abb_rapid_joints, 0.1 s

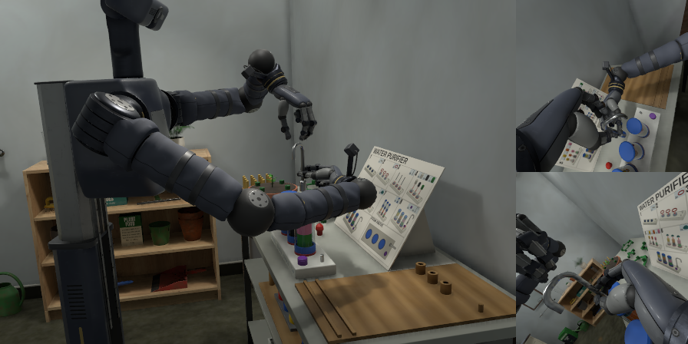R joints 55 8 -58 56 138 -76 -3, 472 116 249, -88 48 -1, 47 88 4, 4, tips 15 38 124, 23 57 125, 6 57 126, -10 42 56, -22 41 51. L joints 91 46 -66 126 76 -86 50, 453 98 358, 0 0 -100, -87 49 0, 29, tips 15 -25 124, 24 -68 126, 7 -69 125, -10 -40 66, -21 -39 60. Torso joints 713. Base. Camera 403 -1098 502, -5 98 -20, 100 4 -5
T_ROB_R: MoveAbsJ [54.6,7.6,-58.5,56.4,138.5,-75.6,-3.2], vmax, fine, tool0;
T_ROB_R: g_MoveTo 4.0;
T_ROB_R: Set_thumb [14.6,37.8,124.2];
T_ROB_R: Set_index [23.3,56.8,125.0];
T_ROB_R: Set_middle [6.4,56.6,125.6];
T_ROB_R: Set_ring [-10.4,42.1,56.2];
T_ROB_R: Set_little [-21.7,41.1,51.3];
T_ROB_L: MoveAbsJ [90.9,45.7,-66.3,125.8,76.2,-85.6,49.6], vmax, fine, tool0;
T_ROB_L: g_MoveTo 29.0;
T_ROB_L: Set_thumb [15.1,-24.6,124.2];
T_ROB_L: Set_index [23.9,-68.3,125.6];
T_ROB_L: Set_middle [6.7,-68.9,125.4];
T_ROB_L: Set_ring [-10.2,-40.1,65.7];
T_ROB_L: Set_little [-21.3,-39.2,59.6];
Set_torso [713.4];
Set_base [0.0,0.0,0.0];

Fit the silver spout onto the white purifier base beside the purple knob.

T_ROB_R: g_MoveTo 0.0;
T_ROB_R: Set_thumb [17.1,55.6,117.3];
T_ROB_R: Set_index [22.2,48.5,122.0];
T_ROB_R: Set_middle [5.4,48.1,121.1];
T_ROB_R: Set_ring [-10.7,42.4,56.0];
T_ROB_R: Set_little [-21.3,41.1,51.2];
T_ROB_L: MoveAbsJ [90.5,43.8,-68.6,126.8,71.2,-88.2,58.2], vmax, fine, tool0;
T_ROB_L: g_MoveTo 20.9;
T_ROB_L: Set_thumb [15.1,-28.8,124.2];
T_ROB_L: Set_index [23.9,-62.3,125.6];
T_ROB_L: Set_middle [6.7,-64.0,125.4];
T_ROB_L: Set_ring [-10.2,-40.0,65.7];
T_ROB_L: Set_little [-20.9,-39.2,59.6];
